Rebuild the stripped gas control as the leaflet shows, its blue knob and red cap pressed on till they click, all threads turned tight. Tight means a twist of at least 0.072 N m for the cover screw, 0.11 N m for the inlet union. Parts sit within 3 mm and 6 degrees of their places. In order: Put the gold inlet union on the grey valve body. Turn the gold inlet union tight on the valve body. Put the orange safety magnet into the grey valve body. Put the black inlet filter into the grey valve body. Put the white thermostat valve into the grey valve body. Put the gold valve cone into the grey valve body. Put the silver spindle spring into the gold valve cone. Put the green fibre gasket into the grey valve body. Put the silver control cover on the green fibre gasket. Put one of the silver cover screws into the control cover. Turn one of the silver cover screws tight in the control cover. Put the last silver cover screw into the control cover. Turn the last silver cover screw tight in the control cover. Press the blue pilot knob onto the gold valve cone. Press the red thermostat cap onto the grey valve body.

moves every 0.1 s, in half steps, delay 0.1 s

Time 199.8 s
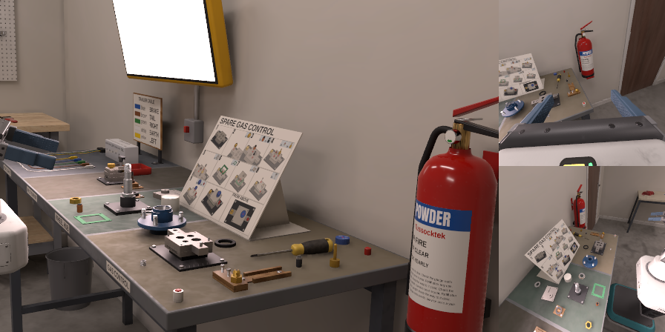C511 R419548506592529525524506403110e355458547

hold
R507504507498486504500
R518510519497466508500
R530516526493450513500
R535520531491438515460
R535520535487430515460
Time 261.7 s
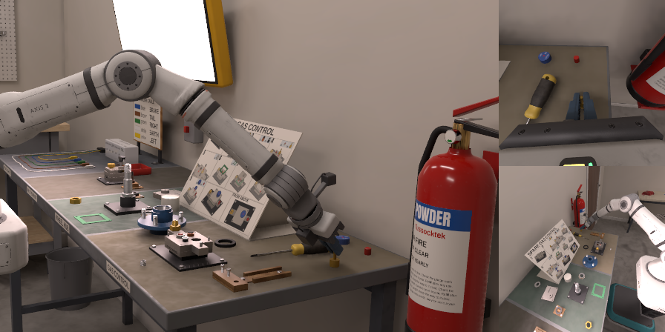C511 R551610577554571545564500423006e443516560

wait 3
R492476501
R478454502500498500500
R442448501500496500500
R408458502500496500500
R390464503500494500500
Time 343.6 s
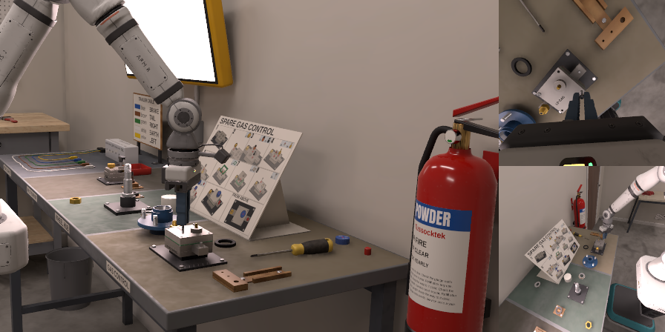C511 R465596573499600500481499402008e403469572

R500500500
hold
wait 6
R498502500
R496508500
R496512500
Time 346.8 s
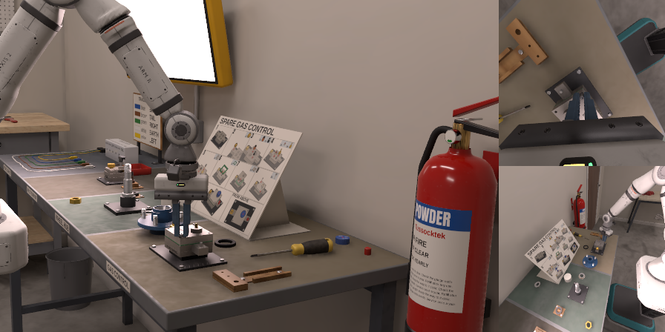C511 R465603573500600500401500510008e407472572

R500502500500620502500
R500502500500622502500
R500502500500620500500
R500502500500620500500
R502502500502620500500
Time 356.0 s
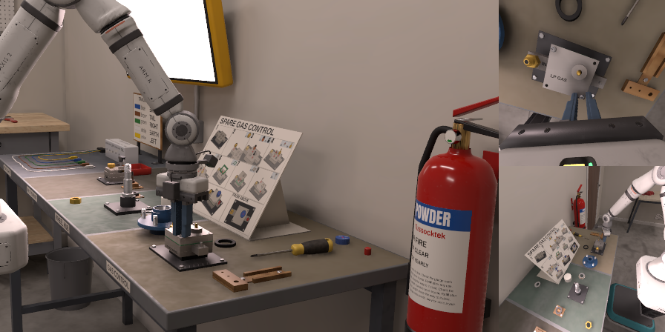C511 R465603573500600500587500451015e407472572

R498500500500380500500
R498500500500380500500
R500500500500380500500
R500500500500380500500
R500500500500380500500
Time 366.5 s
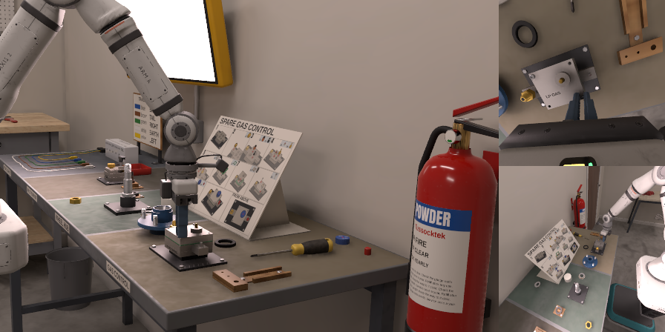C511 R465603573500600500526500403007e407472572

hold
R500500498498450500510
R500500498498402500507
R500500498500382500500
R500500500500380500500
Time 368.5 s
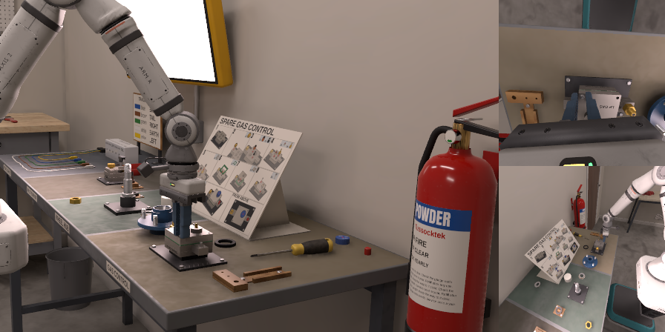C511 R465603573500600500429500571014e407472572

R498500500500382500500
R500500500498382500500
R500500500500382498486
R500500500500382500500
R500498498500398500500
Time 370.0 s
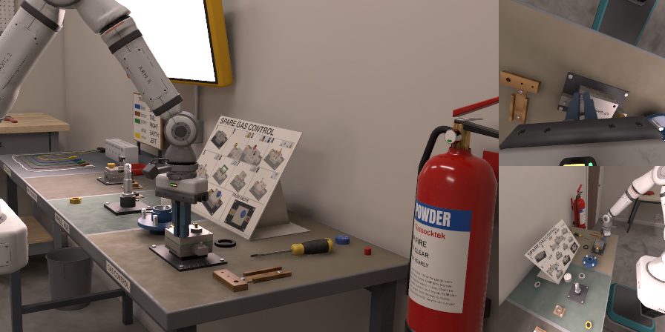C511 R464603573500600500425500567007e407472572

R500498500500610500500
R500498500502610500500
R502498500502610500500
R502498500500610500500
R502498498500610500500
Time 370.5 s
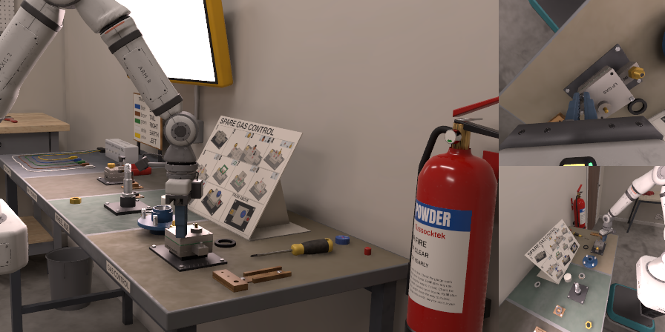C511 R464603573500600500519500598007e407472572

R500498498500610500500
R500498498500610500500
R500498498500610500500
R500498498500610500500
R500498498500610500500
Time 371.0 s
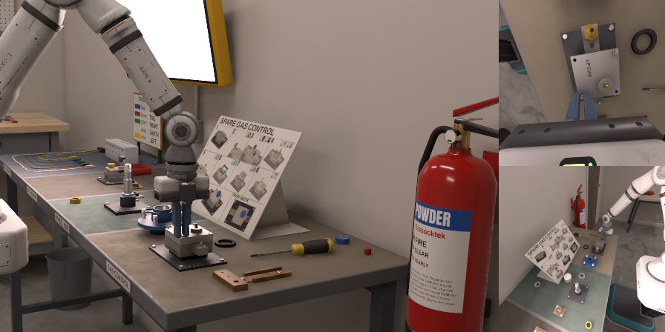C511 R464603574500600500594500534007e407472572

R500498498500612500500
R500498498500604500500
R500498500500566500500
hold
hold
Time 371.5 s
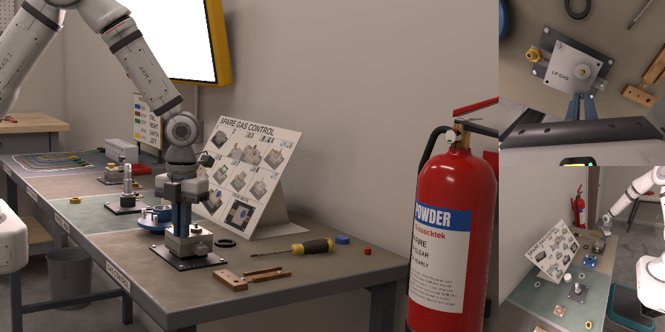C511 R464603573500600500585500448008e407472572

hold
R500498500500518500500
R500498500500532500500
R500498500500524498500
hold
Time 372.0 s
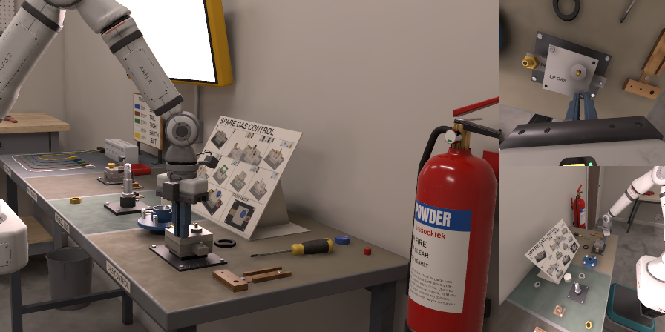C511 R464603573499600500578500437008e407472572

R500498500500502500500
hold
hold
R500498500500526500500
R500498500500552500500
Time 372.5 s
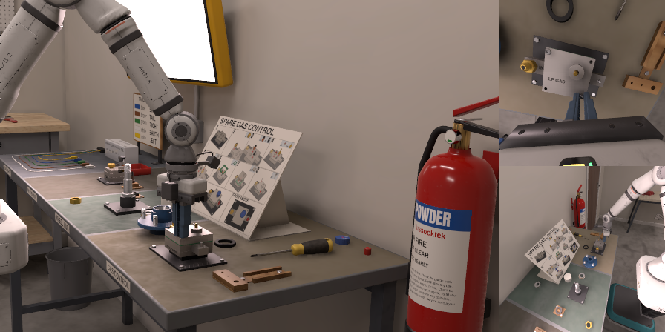C511 R464603573500600500573500432007e407472572

R500498500500562500500
R500498500500558500500
R500498500500538500500
hold
hold
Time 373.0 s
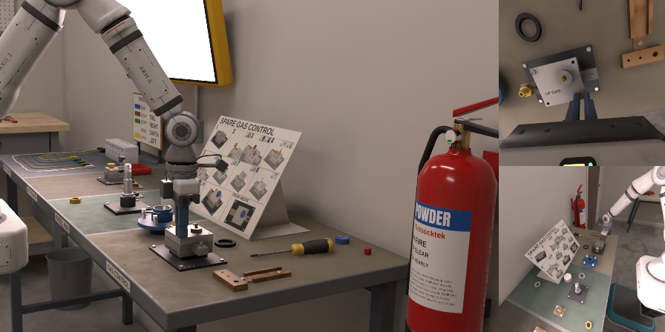C511 R464603573500600500537500407007e407472572

hold
R500498498500500500510
R500498500500500500507
hold
R500500500
hold
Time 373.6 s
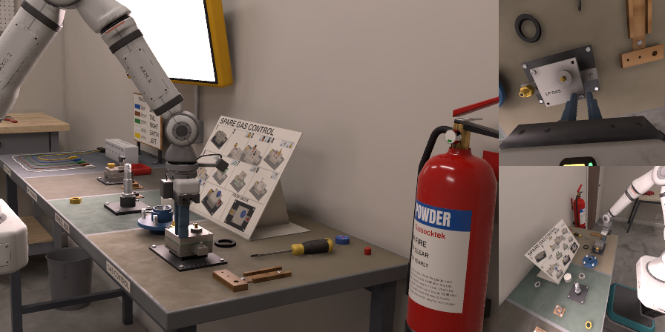C511 R465603573500600500537500407016e407472572

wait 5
R500502500
hold
hold
hold
R504476504502500498500
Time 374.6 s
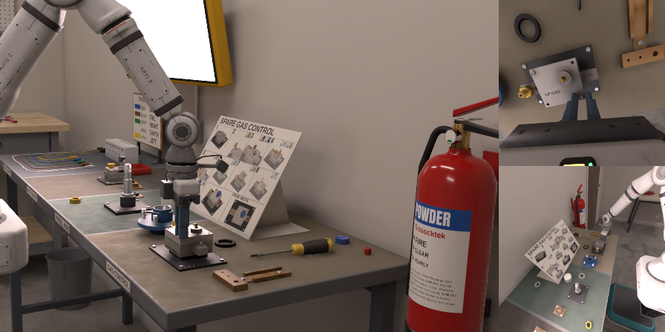C511 R465603573500600500537500407014e407472572

R517454511503498494500
R549454532507496485500
R583466553510494477534
R602478564512494473500
R606484564512494471500
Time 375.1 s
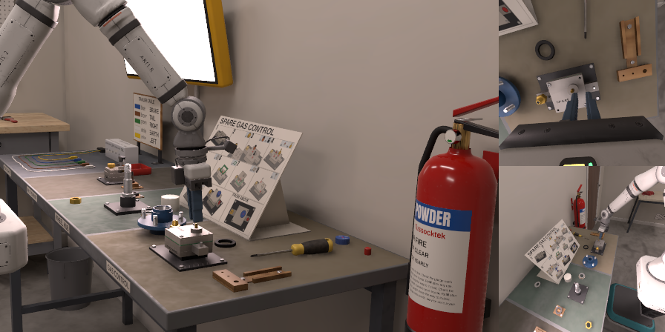C511 R475594580510599505539500408016e404471573

R607490561512494473500
R609498561512494475500
R611506557512494477500
R611508555512494477500
R611510551510496479500
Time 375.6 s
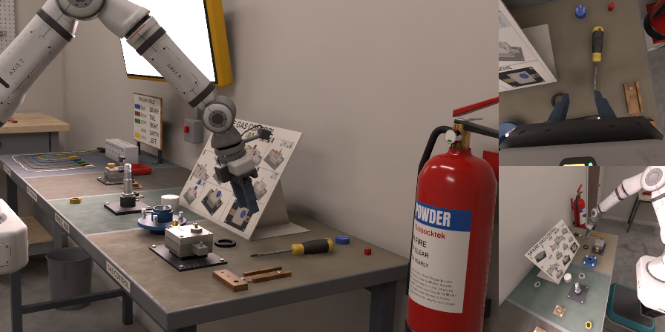C511 R504593596532593516544500410048e415479578

R612514549510496481500
R612518549510496481500
R610518549509496481500
R610518549509496483500
R608518547511496483500
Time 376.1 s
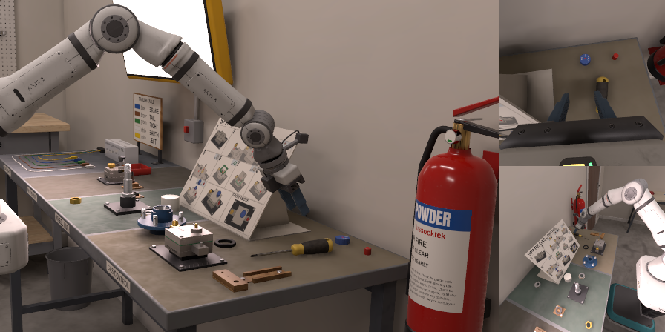C511 R535596609547585525548500412048e431496583

R602524542511496483500
R589526537509496485500
R560534525505498490500
R529540512
R510526503
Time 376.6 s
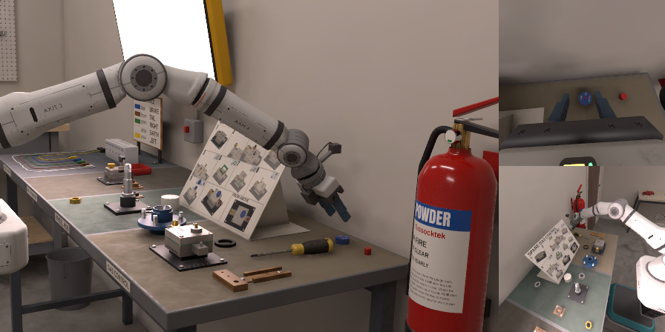C511 R559603620556576533551500414048e443520587

hold
R500502500
hold
hold
hold
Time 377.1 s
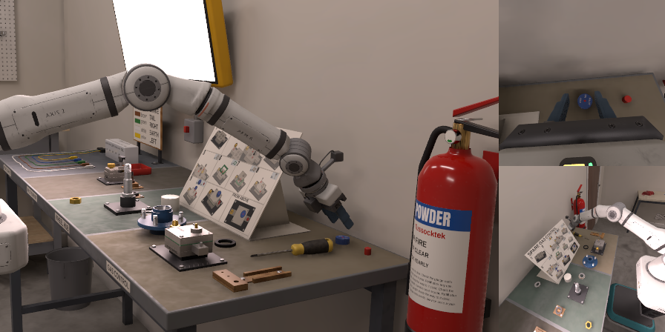C511 R561607620556576533551500414048e445524587

hold
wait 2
R504512498
R508526497
R508534497
R506532498
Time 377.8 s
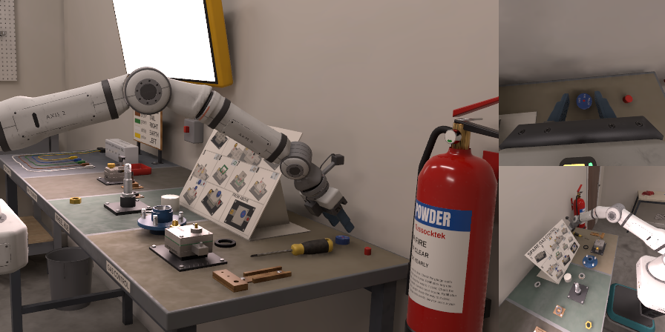C511 R562609620556576533551500414048e446526587

R504526498502500498500
R502522500
R500512500500500500500
hold
hold
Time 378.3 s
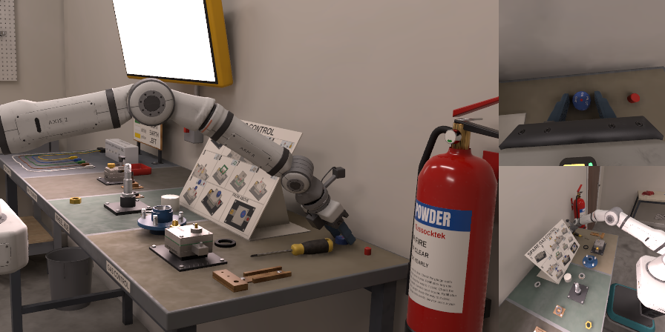C511 R563616620557575533551500414048e447532587

hold
R500500500500500500460
R500500500500500500460
R498500500500500500460
R498500500500500500460
R500498500500500500464
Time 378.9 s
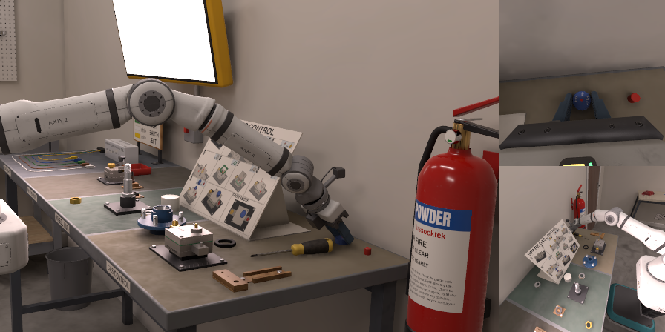C511 R563616620557575533551500414034e447532587

hold
hold
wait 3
R494476498
R483454493
R452444482500496500500
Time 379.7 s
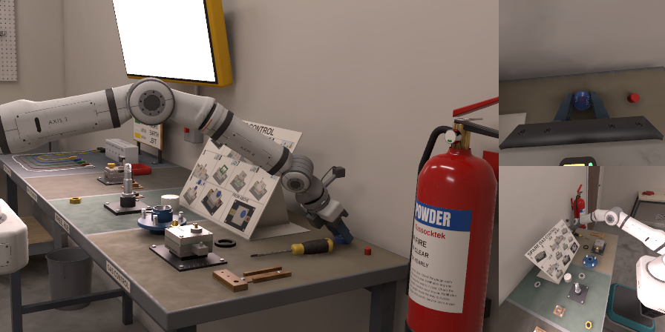C511 R562615620557575533551500414033e447530587

R421450468500492500500
R403456462500492500500
R394462460500492500500
R392468461500490502500
R392468459498490502500
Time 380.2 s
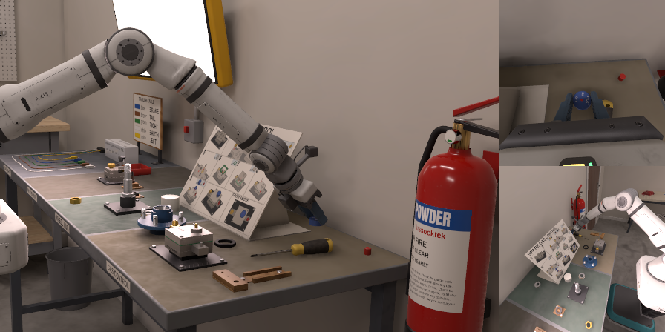C511 R542602612555575537555500417033e436503582

R392468459498490502500
R390470459500490500500
R392472457500490500500
R392474455500488502500
R392476453500486502500
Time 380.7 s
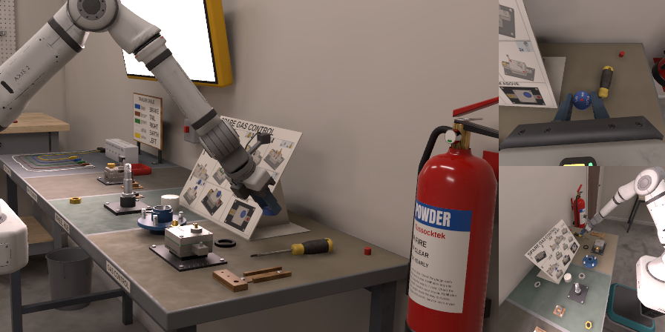C511 R512593601552575541562499422033e419482574

R394478450500486500500
R395482448500486500500
R395488446500484502500
R399496446500484502500
R410504449500486502500
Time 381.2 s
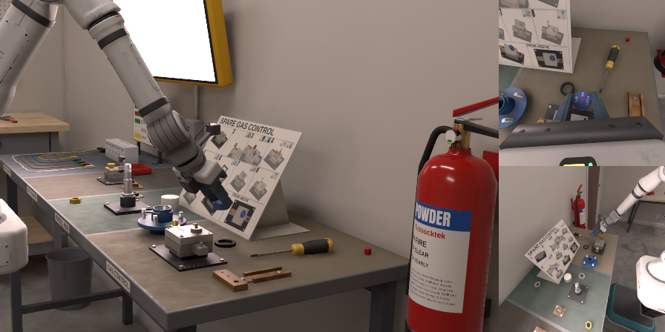C511 R483588588546575547572499430033e402469565

R439520467500490502500
R471534484500494500500
R492528495
R498510498
hold
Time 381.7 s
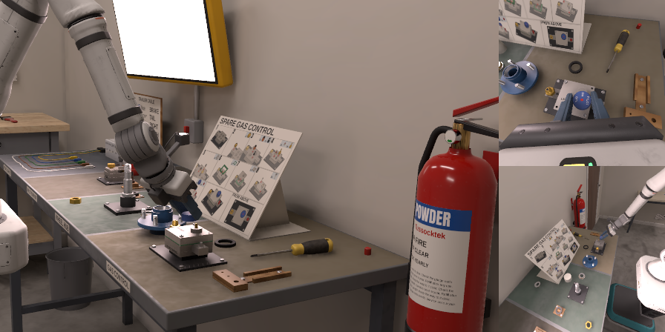C511 R469593581542575551577500436033e400468560

hold
hold
hold
hold
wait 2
R507504509
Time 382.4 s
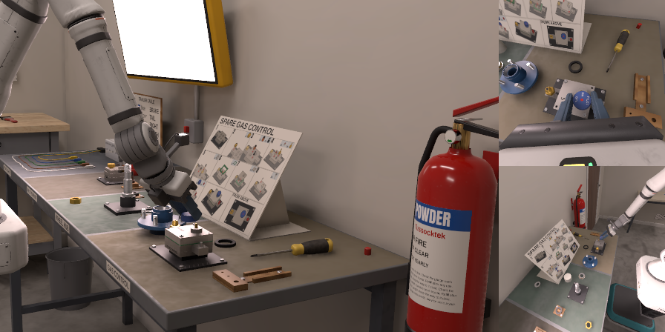C511 R469593580542575551577500436033e400468560

R514508519
R516508525
R516506521498500500500
R509508511
R502510504
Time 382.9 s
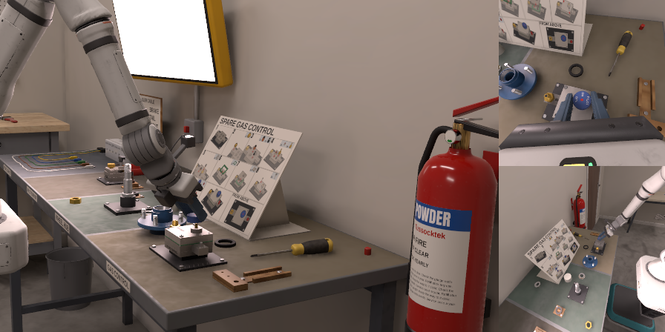C511 R472595585542576550577500436033e403470562

R500512500
R498512500
hold
hold
hold
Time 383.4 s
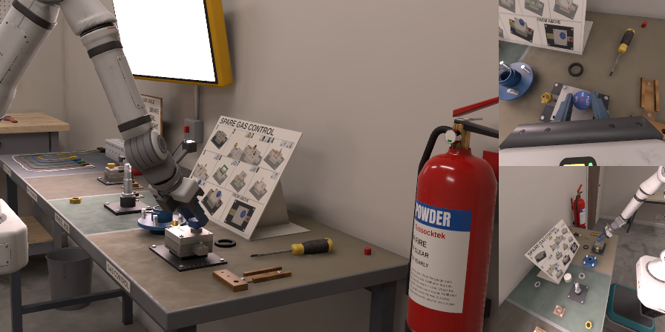C511 R473597585542576550577499436033e405471562

R500506498
R500514498
R500516500
R500522500
hold
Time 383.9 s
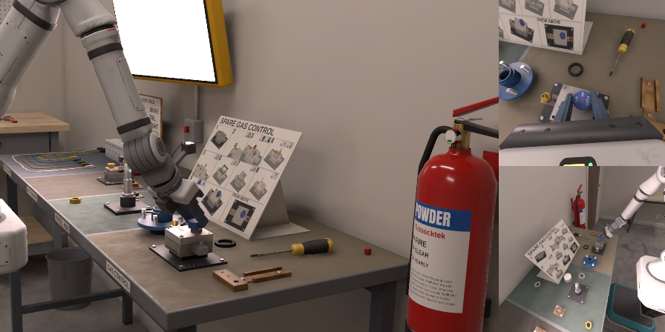C511 R473598585543575551577499436033e406472562

hold
hold
R500508500
R500498500
R500496500
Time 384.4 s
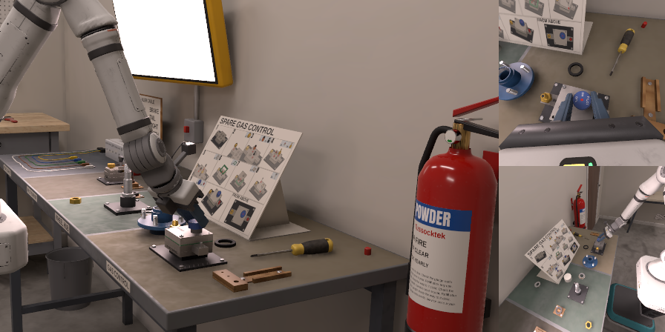C511 R473598585542575551577500436033e406472562

hold
hold
hold
R500500500500500500510
R500500500500500500506
hold
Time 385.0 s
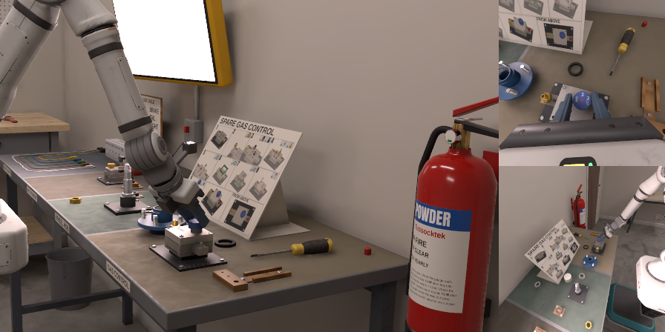C511 R473598585542576550577500436040e406472562

hold
hold
hold
R500492500
R502480500
R520460504500504500500
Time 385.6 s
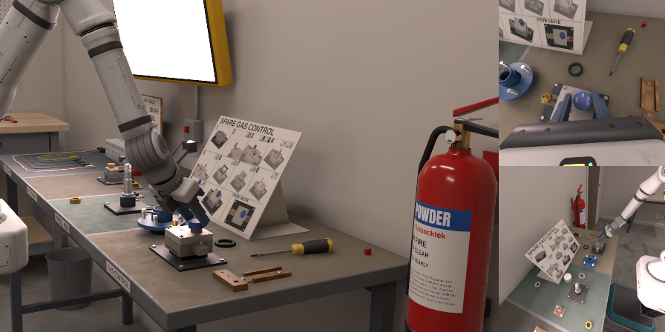C511 R473597585542576550577500436039e405471562

R545448508500510500500
R580460516500518500500
R608482519502522500489
R624502522502520500500
R626510520500516500500
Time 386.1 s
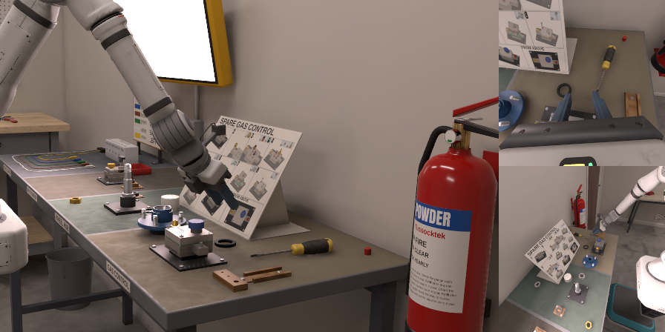C511 R492588588548576544568500426039e405471566

R622514520500512500500
R622516518500510500500
R624518518500510498500
R624520518500510498500
R622522518500508498500
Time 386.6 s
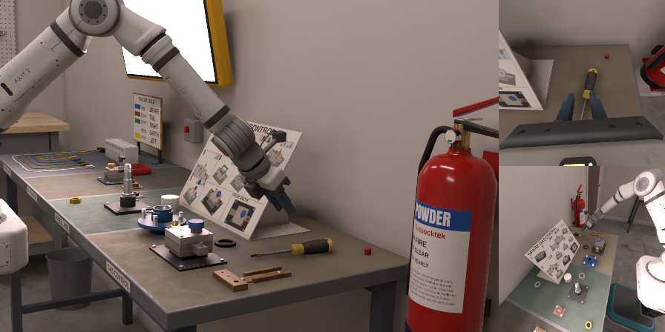C511 R526592593552576539560500420028e423486570

R624522516500508498500
R624522516500508500500
R620522518500508500500
R610522517500508498500
R597524514502506498500
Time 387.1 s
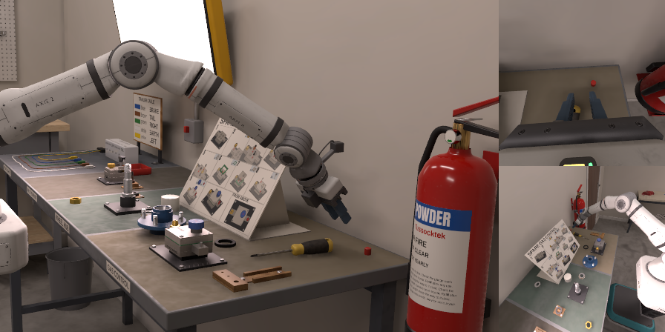C511 R559598598555576535553500415028e441512574

R569532508502504498500
R538544503500504498500
R516534501
hold
R500502500
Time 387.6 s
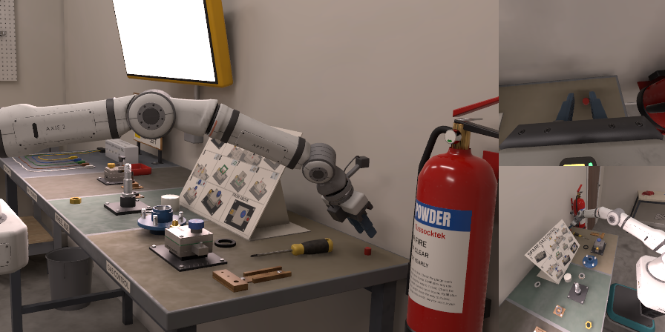C511 R572606599556576533551500414028e450537576

hold
hold
hold
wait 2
R504514498
R508528495
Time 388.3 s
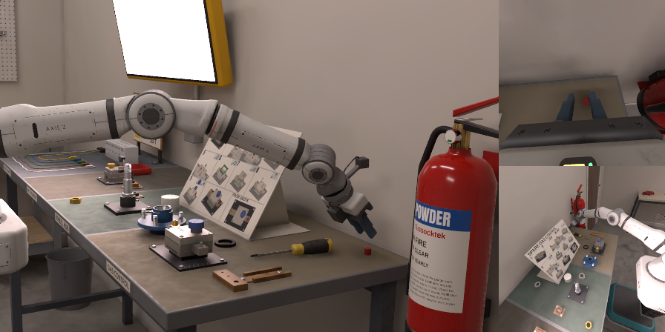C511 R572606599557575533551500414028e450537576

R509536493
R508532495
R502528498
R500522498
R500510498
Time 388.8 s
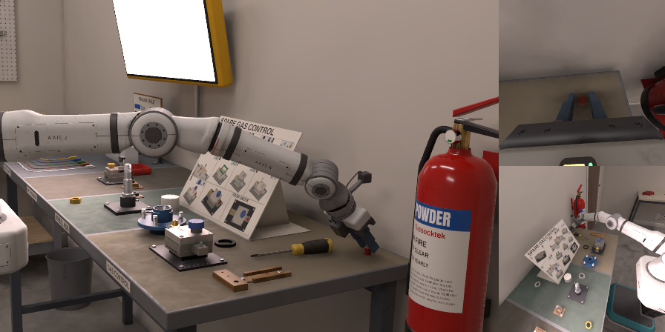C511 R574615598557576533551500414028e451547576

R500504500
hold
hold
R500498500500500500472
hold
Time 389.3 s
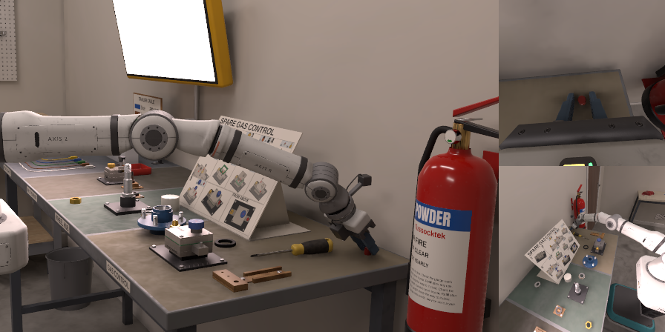C511 R574616598557575533551500414028e451548575

hold
hold
hold
hold
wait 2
R492476497
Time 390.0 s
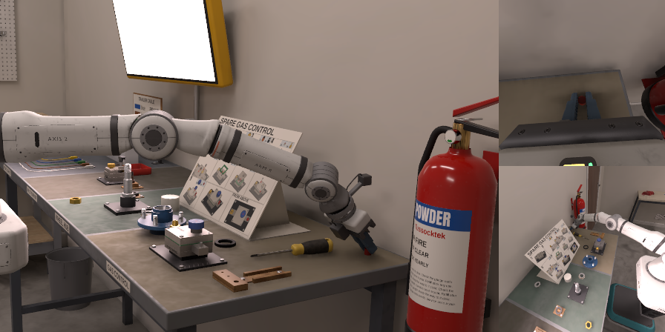C511 R574616598557575533551500414015e451548576

R484454495
R461448489
R437464485
R420468480
R404472476
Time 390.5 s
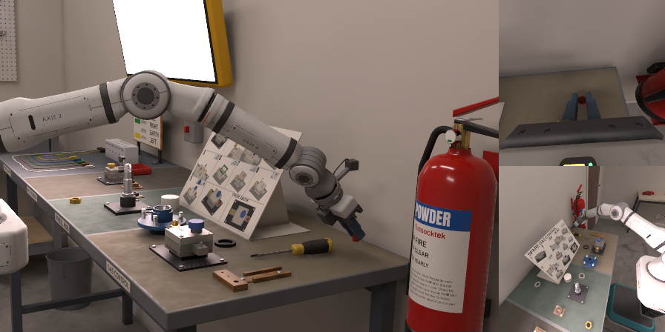C511 R564606596557575533551500414015e447527574

R391474473
R385474471
R383474471
R383476471
R385478471
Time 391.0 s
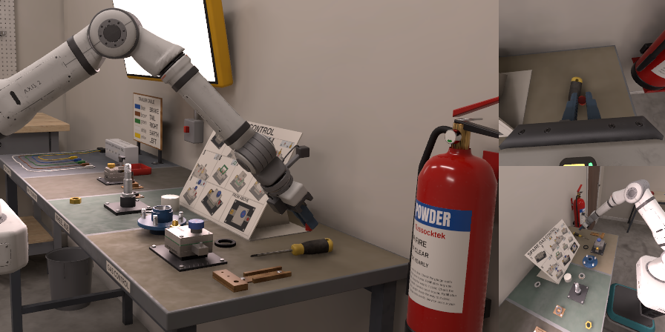C511 R534599589557575533550499414015e432496571

R385480471
R385482469
R387486467
R387490465
R387496463
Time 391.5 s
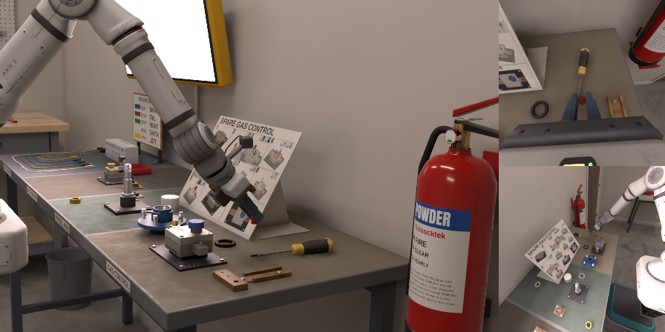C511 R503594581557575533550500414015e415478566

R388500461
R397506462
R411516467
R444532480
R475538490
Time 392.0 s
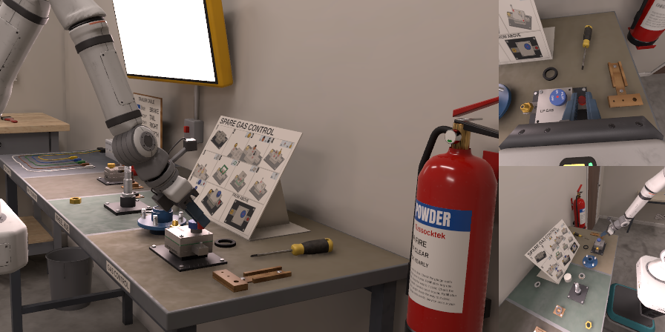C511 R475595571557575533551500414015e401469561

R494524497
hold
R500498500498500500500
hold
hold
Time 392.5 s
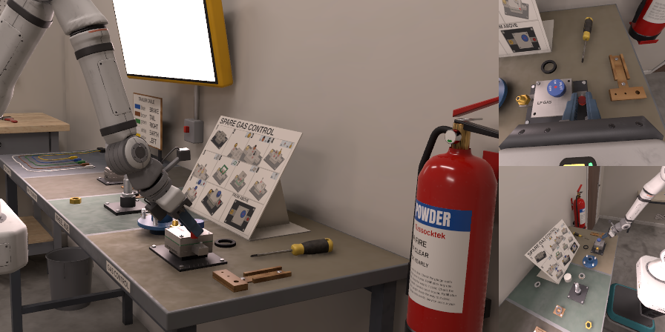C511 R473599571557576533551499414015e404471559

R500500500
hold
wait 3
R513506509
R523514516502500500500
R519516512
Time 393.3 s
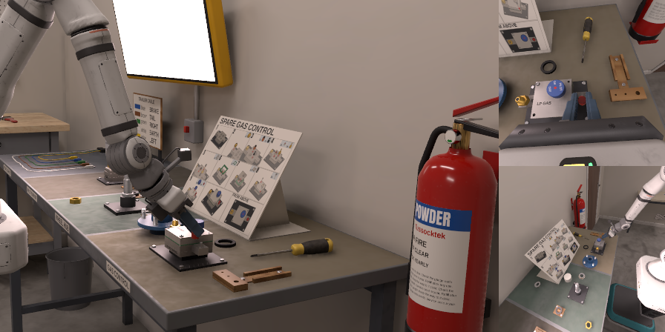C511 R474600571557576533551499414015e405471560

R506512503
R500510500
R500510500
hold
R500502500
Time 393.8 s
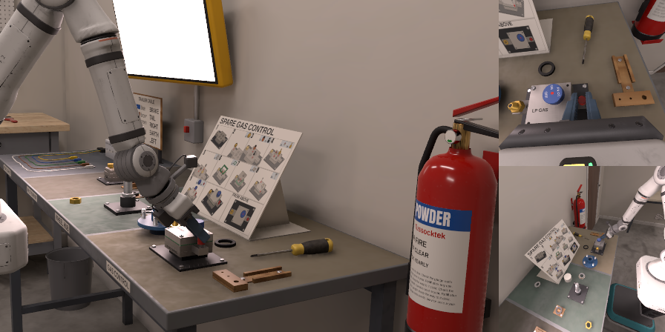C511 R477604573557575533551500414015e409474560

hold
hold
R500506500
R500514500
R500518500
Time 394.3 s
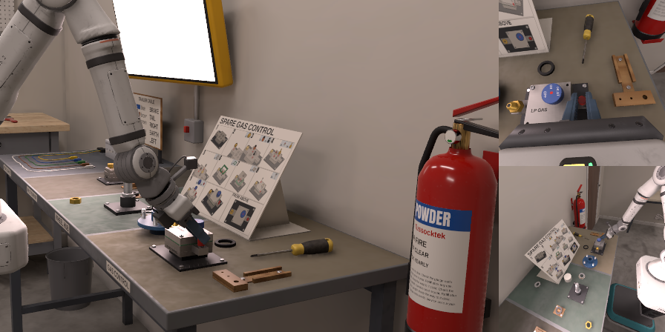C511 R477605573557575534551500414015e410475560

R500522500
R500524500
hold
hold
R500510500
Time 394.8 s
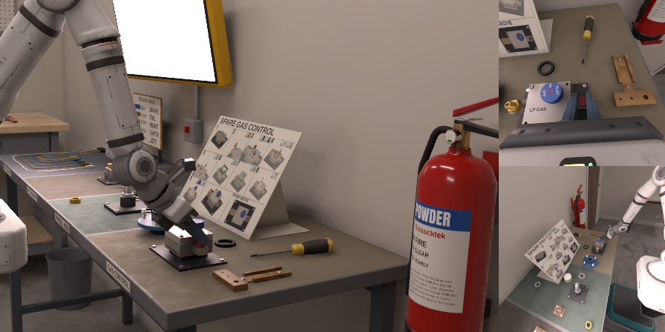C511 R477605573558574534551500414015e411475559

R500500500
R500498500
R500496500
hold
hold
